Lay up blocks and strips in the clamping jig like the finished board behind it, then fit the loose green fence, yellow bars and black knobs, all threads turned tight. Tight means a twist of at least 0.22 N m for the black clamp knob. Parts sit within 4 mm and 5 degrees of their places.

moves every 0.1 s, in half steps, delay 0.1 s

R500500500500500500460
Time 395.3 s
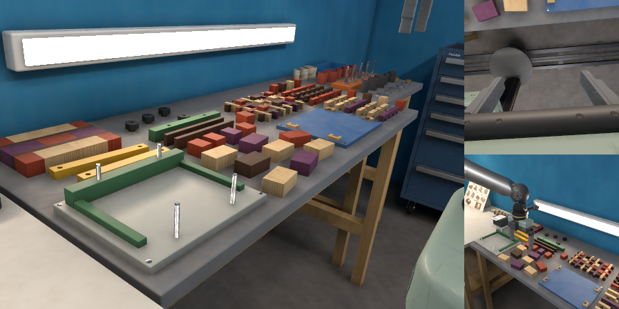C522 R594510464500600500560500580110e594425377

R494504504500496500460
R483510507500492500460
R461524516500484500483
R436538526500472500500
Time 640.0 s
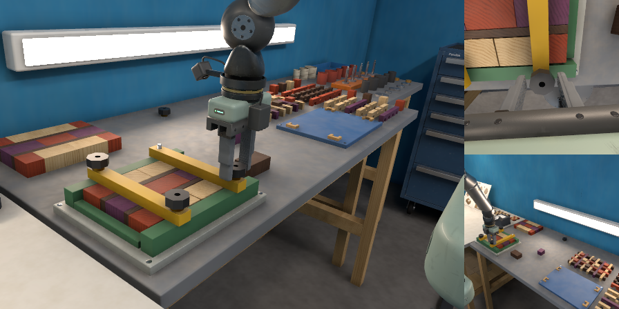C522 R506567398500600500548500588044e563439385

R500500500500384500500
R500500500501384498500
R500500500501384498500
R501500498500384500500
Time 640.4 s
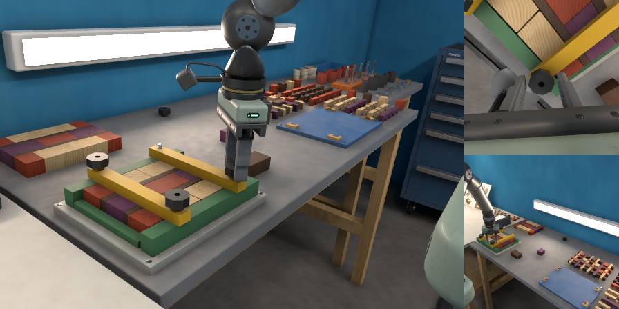C522 R506567398500600501461499592044e564439393

R500500500500384500500
R500500500500384500500
R500500500500384500500
R500500500500384500500
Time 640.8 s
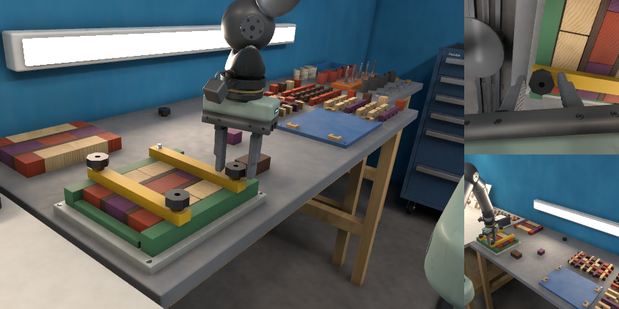C522 R506567398500600500404500527044e566440401

R500500500500384500500
R500500500500384500500
R500502500500384500500
R500500500500384500500
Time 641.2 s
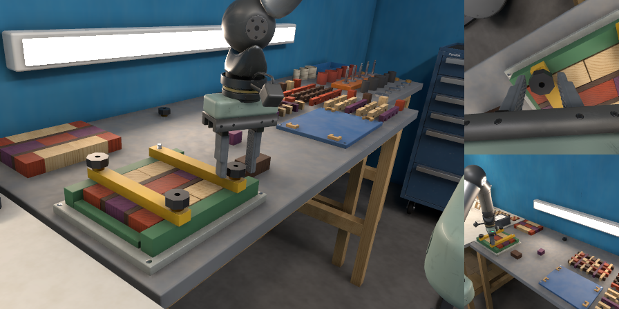C522 R506567398500600500419500442044e568443410

R500500500500384500500
R500500500500392500500
R499500502500434500500
R500500500500478500460
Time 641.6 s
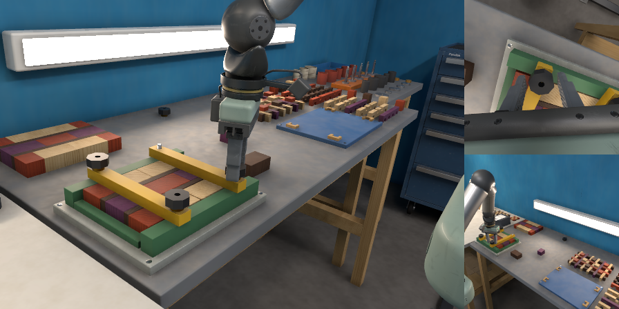C522 R506567398500600500487500401044e569447420

R501500498500498500460
R500500500500502500490
R500500500500500500490
R500500500500508500490
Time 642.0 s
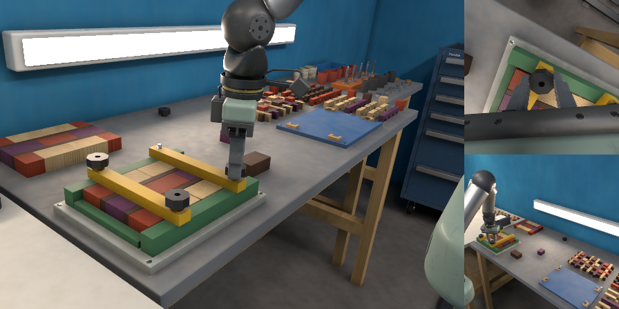C522 R506567398500600500491500400032e569447421

R500502500500546500500
R500502500500586500500
R500502500500604500500
R500500500500608500500
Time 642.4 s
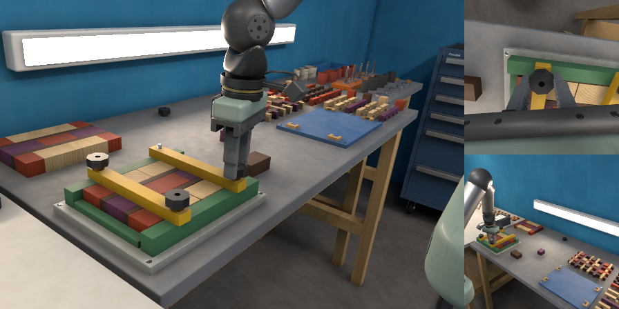C522 R506567398500600500449500414032e569445417

R500500500500608500500
R500500500500606500500
R500500500500606500500
R500500500500608500500
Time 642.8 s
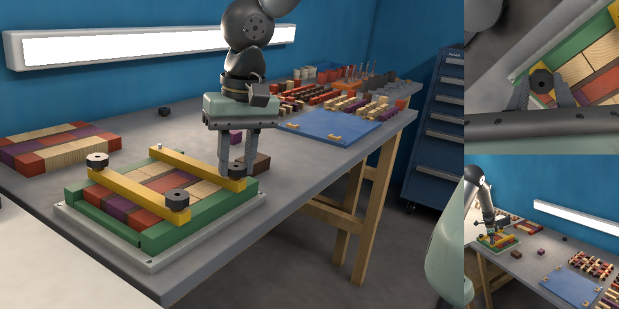C522 R506567398500600500402500479032e567442408

R500500500500608500500
R500500500499606502500
R500500500499606502500
R500500500499608502500
